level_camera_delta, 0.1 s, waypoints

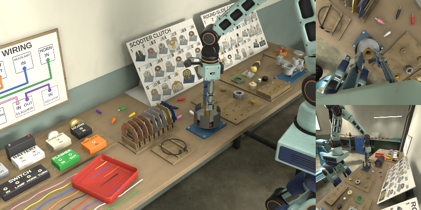R 174 837 1349, 0 100 0, -13 0 99, 39. Base. Camera 1778, -1 53 85, 100 2 0

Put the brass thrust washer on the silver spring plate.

R500506500500500499497 B501500500
